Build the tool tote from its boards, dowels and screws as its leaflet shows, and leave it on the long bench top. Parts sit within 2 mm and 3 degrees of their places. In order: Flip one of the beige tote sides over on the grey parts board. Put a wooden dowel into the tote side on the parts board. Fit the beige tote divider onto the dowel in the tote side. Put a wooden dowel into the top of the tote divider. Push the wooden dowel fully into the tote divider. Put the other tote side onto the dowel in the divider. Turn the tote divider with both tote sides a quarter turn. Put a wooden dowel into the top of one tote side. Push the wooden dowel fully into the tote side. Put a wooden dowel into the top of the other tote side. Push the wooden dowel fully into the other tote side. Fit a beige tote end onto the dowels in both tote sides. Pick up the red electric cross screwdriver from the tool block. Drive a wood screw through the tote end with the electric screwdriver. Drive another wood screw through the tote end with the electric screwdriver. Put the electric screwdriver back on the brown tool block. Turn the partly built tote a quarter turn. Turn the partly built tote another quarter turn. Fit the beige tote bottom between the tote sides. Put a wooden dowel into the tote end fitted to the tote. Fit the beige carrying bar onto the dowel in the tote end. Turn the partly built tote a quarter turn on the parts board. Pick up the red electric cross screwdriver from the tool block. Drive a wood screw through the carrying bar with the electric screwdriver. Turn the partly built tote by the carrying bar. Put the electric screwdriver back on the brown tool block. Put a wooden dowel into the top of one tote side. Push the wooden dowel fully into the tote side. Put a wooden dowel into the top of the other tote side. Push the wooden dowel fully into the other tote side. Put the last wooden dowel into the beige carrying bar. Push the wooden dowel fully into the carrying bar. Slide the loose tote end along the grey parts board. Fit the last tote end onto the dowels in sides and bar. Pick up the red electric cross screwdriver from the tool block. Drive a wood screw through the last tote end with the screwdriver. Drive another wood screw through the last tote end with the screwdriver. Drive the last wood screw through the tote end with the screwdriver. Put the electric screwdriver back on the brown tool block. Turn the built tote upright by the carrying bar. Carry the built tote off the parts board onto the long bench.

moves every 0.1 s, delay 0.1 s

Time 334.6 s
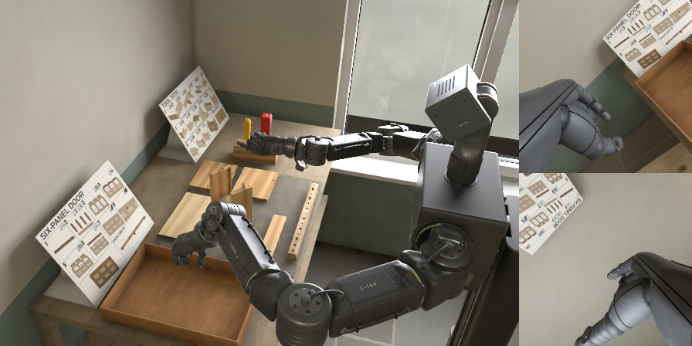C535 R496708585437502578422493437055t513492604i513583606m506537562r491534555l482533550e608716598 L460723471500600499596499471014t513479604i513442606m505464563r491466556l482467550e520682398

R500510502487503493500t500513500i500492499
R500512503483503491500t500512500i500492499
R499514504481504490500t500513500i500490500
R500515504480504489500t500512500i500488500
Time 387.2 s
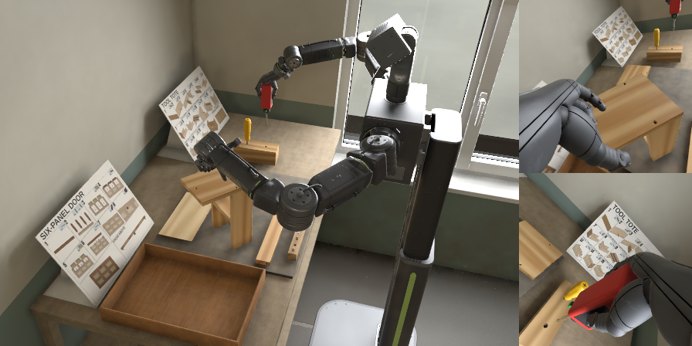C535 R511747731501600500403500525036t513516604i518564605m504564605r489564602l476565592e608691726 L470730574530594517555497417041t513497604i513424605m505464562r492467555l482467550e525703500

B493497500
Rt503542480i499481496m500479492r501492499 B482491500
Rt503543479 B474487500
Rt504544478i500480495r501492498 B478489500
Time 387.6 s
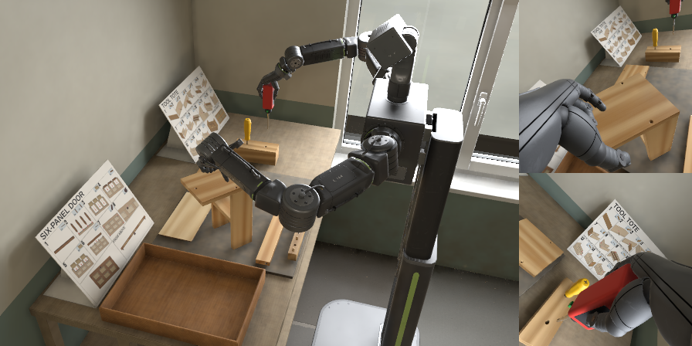C535 R514747731501600501403501524036t513516604i517564605m503564605r489564602l476565592e612691726 L474731575531594517555497417041t513497604i513424605m505464562r492467555l482467550e529703500

hold
Rt504546476i500479495m501478491r501491498
hold
hold
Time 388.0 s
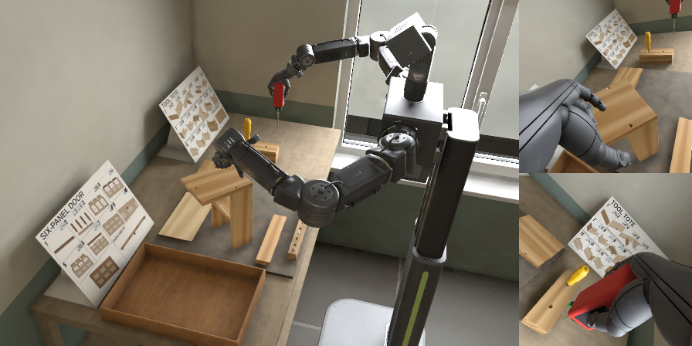C535 R522746733500600500403500525036t513516604i518564605m504564605r489564602l476565592e618690727 L482729576529594517555498417041t513497604i513424605m505464562r492467555l482467550e535703502

hold
hold
hold
hold
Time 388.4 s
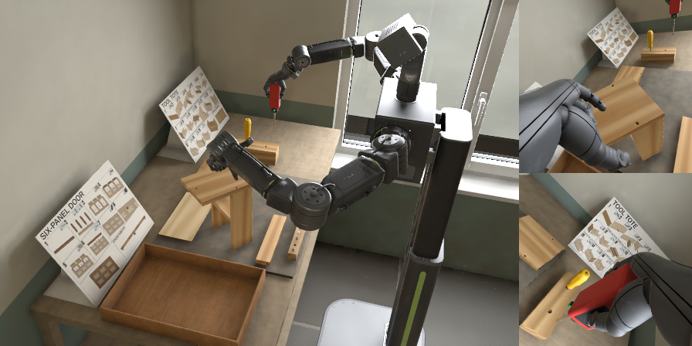C535 R520747732500600501403500524036t513516604i519564605m504564605r489564602l476565592e618691727 L480730576530594517555497417041t513497604i513424605m505464562r492467555l482467550e535703501

hold
hold
hold
hold
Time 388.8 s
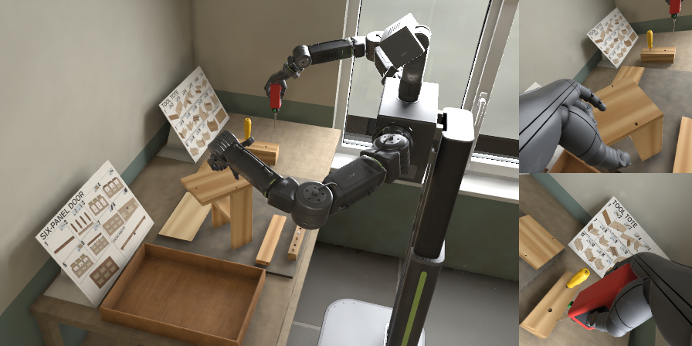C535 R520747733501600500403501525036t513516604i519564605m504564605r489564602l476565592e617691727 L479731576530594517555497417041t513497604i513424605m505464562r492467555l482467550e534703501

hold
hold
hold
hold
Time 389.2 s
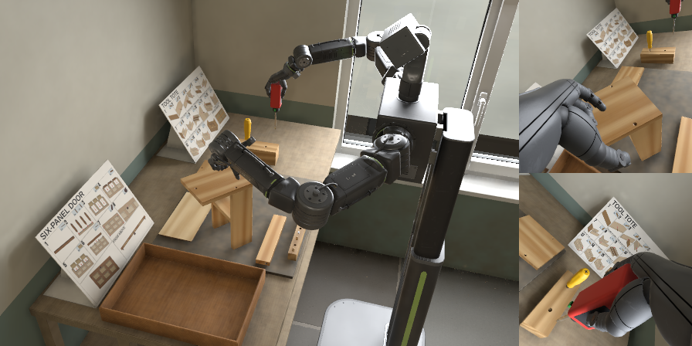C535 R521747733500600500403500525036t513516604i519564605m504564605r489564602l476565592e618691727 L480730576530594517555497417041t513497604i513424605m505464562r492467555l482467550e535703501

R500499499
Lt500502500i500498500m500500504r500500501
Lt500506500i502494500m500498518r500502510l501501503
L502499499t500510500i504490500m499480535r499489535l501500521
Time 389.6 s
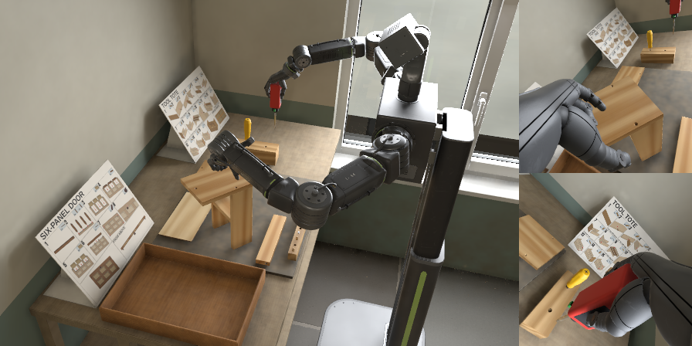C535 R520747733501600500403500525036t513516604i519564605m504564605r489564602l476565592e618691727 L480730576530594517555497417043t513499604i513422605m505464565r492467556l482467550e534703501

Lt500510499i504490499m498453537r497465545l498480538
Lt500507499i503494499m499455523r498443533l493451533
Lm500467507r499458512l494450515
Lm500485500r500477500l496465497
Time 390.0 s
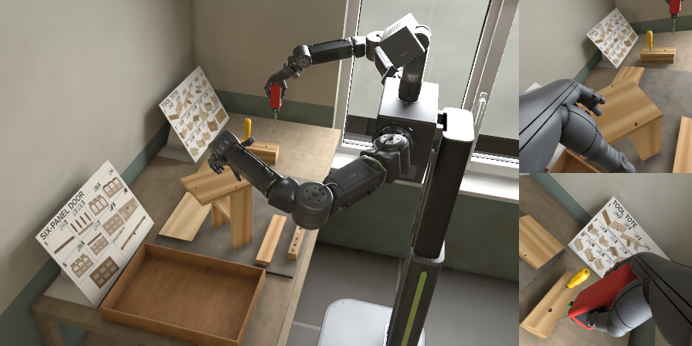C535 R521747733500600500403500525036t513516604i519564605m504564605r489564602l476565592e618691727 L480730576530594517555497417078t513509604i517412605m503425605r489435603l480448590e534703501

Lr500491498l500487495
R502498498 Ll500494497
R503498492500499500500 L502497499500502502500
R504500483500498500500 L503494499501504504500
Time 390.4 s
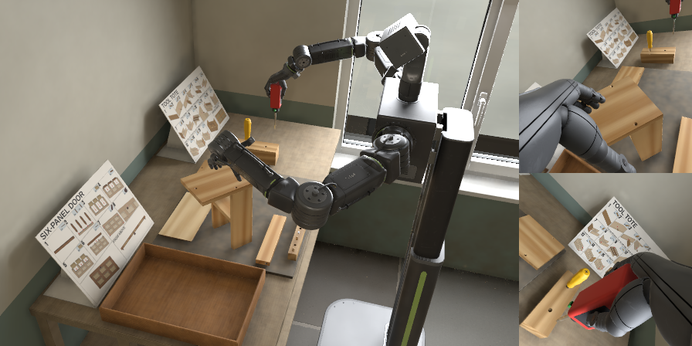C535 R520747733500600500403500525036t513516604i519564605m504564605r489564602l476565592e618691727 L480730576530594517555497417081t513510603i518411604m503410606r489411602l477414587e534703501

R507501469500495500500 L505490500502507508500
R510503456500493500500 L507486500503510511500
R513504444500491500500 L509485500503513514500
R514505436500490500500 L510486500503515516500
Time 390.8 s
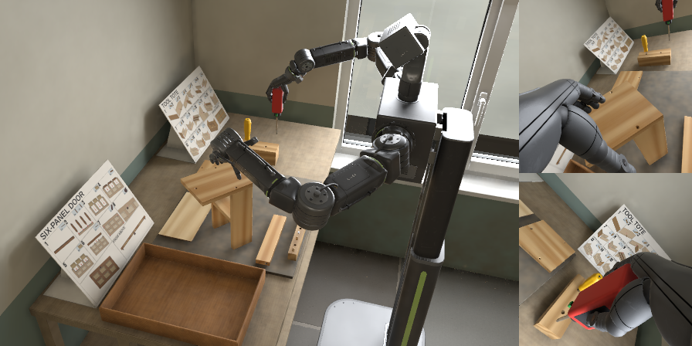C535 R522748722501600501402500519036t513516604i519564605m504564605r489564602l476565592e619691727 L481727576522596516547504412081t513510603i518411604m503410606r489410602l476412586e535703500

R514506433500490500500 L510491500503516516500
R514506432499490500500e490497499 L509494501504516516500
R514507432499490500500e484496498 L509498500504516516500
R514506432499489500500e480494497 L509499500504516517500
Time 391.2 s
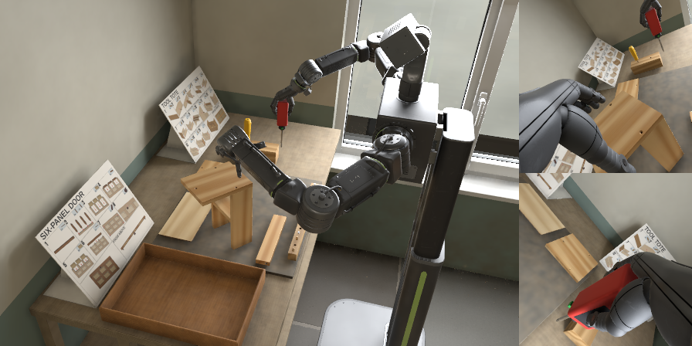C535 R527750699500600501400500507036t513516604i519564605m504564605r489564602l476565592e619692727 L483724577506598518528515405081t513510603i518411604m503410606r489410602l476412586e537703498

R515507432499489500500e475495496 L510500500504516517500
R514506432500489500500 L510500500504516517500
R513506432500489500500 L510499501504516517500
R511506432500489500500 L510500501503516517500
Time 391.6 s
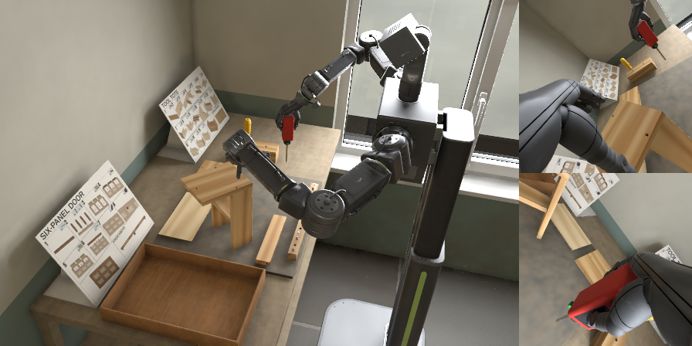C535 R530753679500600501400500496036t513516604i519564605m504564605r489564602l476565592e611690726 L485724577492597522509523403081t513510603i518411604m503410606r489410602l476412586e540705495

R510507432499489500500 L509500501503515517500
R509507432499490500500e446500479 L509500501503516516500
R510507432499490500500e444500474 L509500500504516516500
R512506433499490500500e444503468 L510500500504516516500
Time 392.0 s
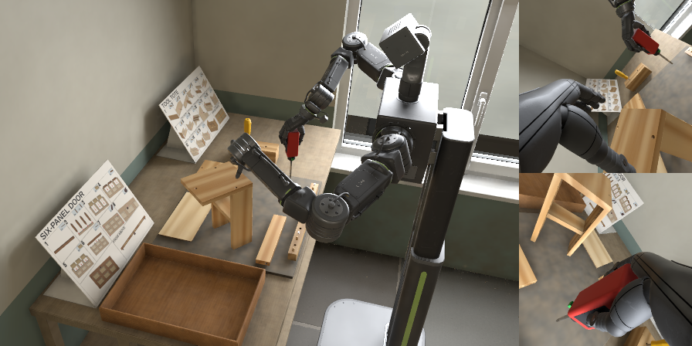C535 R534756653500600501402500482036t513516604i519564605m504564605r489564602l476565592e595690722 L488724578476592530482526405081t513510603i518411604m503410606r489410602l476412586e543706493

R515506433499489500500e446506464 L510501500504516517500
R518506435499489501500e449509460 L510500500503516517500
R519507437499490501500e451510456 L509500501503516517500
R519508441500491500500 L509500501503516517500
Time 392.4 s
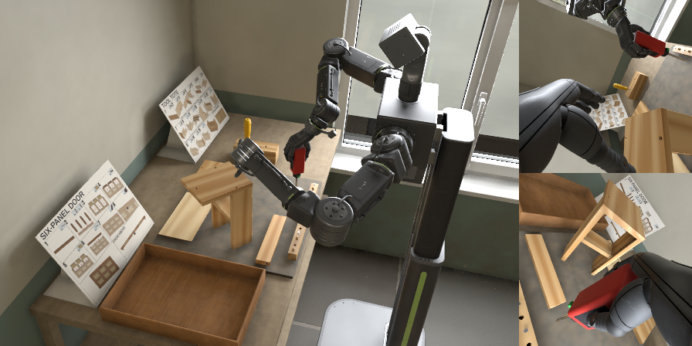C535 R538759630500600501405500470036t513516604i519564605m504564605r489564602l476565592e575691710 L490724578465585539460524412081t513510603i518411604m503410606r489410602l476412586e546707491

R516511450500492500500 L509500502504516517500
R513515462499493500500 L509501501504516517500
R509519477 L509505501504515516500
R506521490 L508511502503514515500
